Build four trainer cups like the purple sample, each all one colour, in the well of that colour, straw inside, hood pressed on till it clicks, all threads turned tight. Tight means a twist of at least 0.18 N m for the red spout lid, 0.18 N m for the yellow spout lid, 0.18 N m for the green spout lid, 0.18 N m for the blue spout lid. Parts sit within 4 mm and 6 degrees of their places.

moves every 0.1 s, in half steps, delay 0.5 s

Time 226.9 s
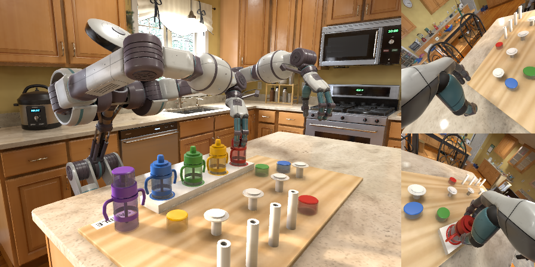C512 R538558500496600491476491403048t520520653i535589654m508589655e462483463 L615534515501600499467501594072t521488653i534397655m509396654e550501635

Rt503534492i498484496m500483494
R500504500t501516498i499493499m500492498
R500500500t500499500i499500500m500499500
Ri500501500m500501500
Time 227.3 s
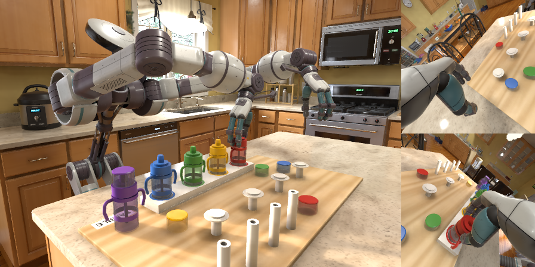C512 R538558500493600493447490416048t520520653i535589655m508589655e464480470 L615533515501600499467501594072t521488653i534397655m509396654e550501635

Ri500501500
Rt500501500i500501500m500501500
R500498500t500499500i500501500m500501500
R497486500506488494500t500496500i499506500m500506499e487498476
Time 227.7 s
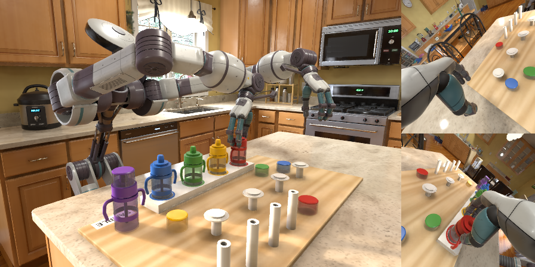C512 R538558500493600493447490416050t520519653i535589655m508590656e464480470 L615534515501600499467501594072t521488653i534397655m509396654e550501635

R497472500514472486500t501495500i499509500m501509499e465494444
R496474499514444486500t501498500i499506500m501506499e454496429
R496486499507416493500t501502500e445460445
R497498500501400499500t500504500m501499500e441446455
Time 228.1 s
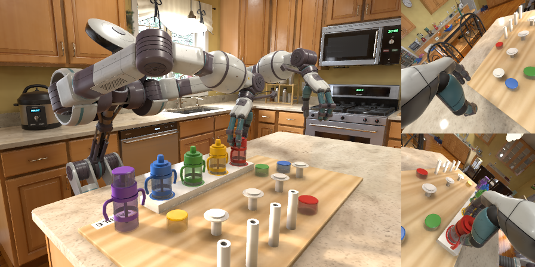C512 R538558500492599493447490416054t520517653i535591655m508592656e464480470 L615534515501600499467501594072t521488653i534397655m509396654e550501635

R499500501500396500500i500499500
R499500501501396501500t500502500
R499498499503396500500
R498500496503394497500
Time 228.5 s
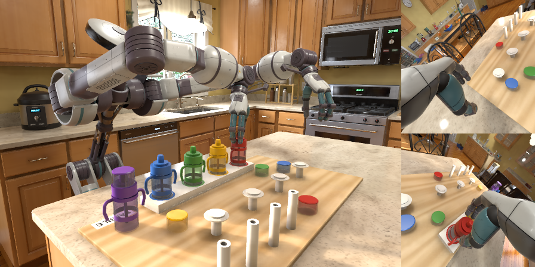C512 R538554501501600499474500403065t521514653i534599655m509599655e458479461 L615534515501600499467501594072t521488653i534397655m509396654e550501635

R497502497503394497500e419536411
R499502499504400498500e425534425
R500498500504406498500
R500500500504412498500
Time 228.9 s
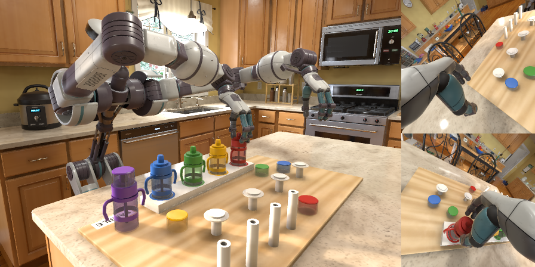C512 R538553501499600499556499417061t521517653i534598655m509598655e442473445 L615534515500600499467501594072t521488653i534397655m509396654e550501635

R501502499504420498500e459544459
R503502497503426500500
R503500497503428500500
R501502499503430500500
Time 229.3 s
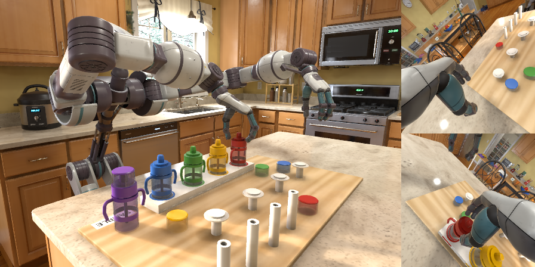C512 R537553501500600499597500477060t521518653i534598655m509598655e427480429 L615534515501600499467501594072t521488653i534397655m509396654e550501635

R503502497503430500500
R501502499503428500500e521568498
R501502499503426503500
R503502500501424501500
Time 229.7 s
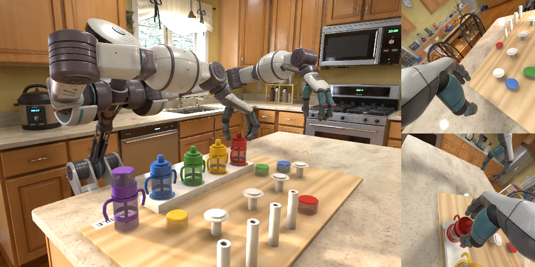C512 R537553501500600498595500533060t521518653i534598655m509598655e422490423 L615534515501600499467501594072t521488653i534397655m509396654e550501635

R503504503501424501500e552552527
R501502501500428503500
R501500501500450503500
hold
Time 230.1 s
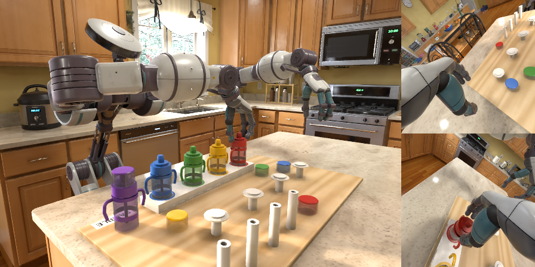C512 R537553500501600499565500576060t521518653i534598655m509598655e425504422 L615534515501600500467501594072t521488653i534397655m509396654e550501635

R500500500500496503500
hold
Rt500501500i500499500m500499500
R501510501t500504500i500495500m500495500
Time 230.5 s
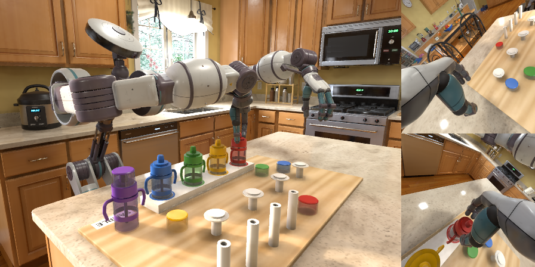C512 R538553500502600499523500597060t521518653i534598655m509598655e435513427 L615534515501600500467501594072t521488653i534397655m509396654e550501635

R501518501t500505500i500495500m500495500
R500518500i500494500m500495500
R499510499t500499500i500499500m500495500
Rt501510499i499495499m500495499
